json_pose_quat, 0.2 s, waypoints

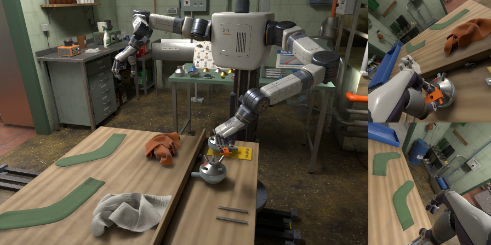R 522 -386 328, 0 -1 -100, 82 -57 0, 43, tips 15 18 125, 23 76 125, 7 76 125, -10 40 66, -22 40 59. L 626 172 133, 0 1 -100, -59 81 1, 8, tips 15 -28 124, 16 -58 126, 6 -45 63, -10 -41 56, -22 -41 51. Base. Camera 1494 517 662, -78 -47 -41, -51 86 -2
{"right": {"position": [0.522, -0.386, 0.328], "rotation": [0.003, 0.885, 0.465, -0.001], "gripper": 0.043, "thumb": [0.015, 0.018, 0.125], "index": [0.023, 0.076, 0.125], "middle": [0.007, 0.076, 0.125], "ring": [-0.010, 0.040, 0.066], "little": [-0.022, 0.040, 0.059]}, "left": {"position": [0.626, 0.172, 0.133], "rotation": [0.002, -0.309, 0.951, 0.006], "gripper": 0.008, "thumb": [0.015, -0.028, 0.124], "index": [0.016, -0.058, 0.126], "middle": [0.006, -0.045, 0.063], "ring": [-0.010, -0.041, 0.056], "little": [-0.022, -0.041, 0.051]}, "base": [0.000, 0.000, 0.000]}

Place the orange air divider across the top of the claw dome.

{"right": {"little": [-0.021, 0.039, 0.059]}, "left": {"position": [0.648, 0.145, 0.138], "rotation": [0.000, -0.216, 0.976, 0.002], "gripper": 0.000, "thumb": [0.016, -0.043, 0.120], "index": [0.018, -0.044, 0.121], "ring": [-0.011, -0.043, 0.056], "little": [-0.022, -0.042, 0.051]}}
